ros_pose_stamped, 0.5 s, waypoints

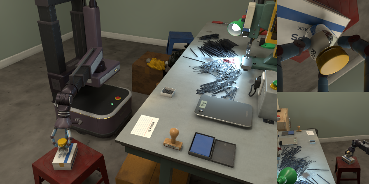R 278 -706 403, 14 -43 -89, 28 -85 45, 47, tips 0 -30 146, 30 18 146, -25 15 146. Camera 1039 -1441 1302, -35 79 -50, 91 40 1
pose: {position: {x: 0.2779, y: -0.7064, z: 0.4028}, orientation: {x: 0.961, y: 0.151, z: 0.035, w: 0.228}}
gripper: {position: 0.0473}
thumb: {thumb_x: 0.0000, thumb_y: -0.0300, thumb_z: 0.1461}
index: {index_x: 0.0304, index_y: 0.0182, index_z: 0.1458}
middle: {middle_x: -0.0253, middle_y: 0.0151, middle_z: 0.1461}

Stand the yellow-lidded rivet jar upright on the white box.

pose: {position: {x: 0.2778, y: -0.7064, z: 0.3901}, orientation: {x: 0.960, y: 0.157, z: 0.038, w: 0.230}}
gripper: {position: 0.0519}
thumb: {thumb_x: 0.0000, thumb_y: -0.0318, thumb_z: 0.1456}
index: {index_x: 0.0326, index_y: 0.0206, index_z: 0.1463}
middle: {middle_x: -0.0277, middle_y: 0.0176, middle_z: 0.1468}
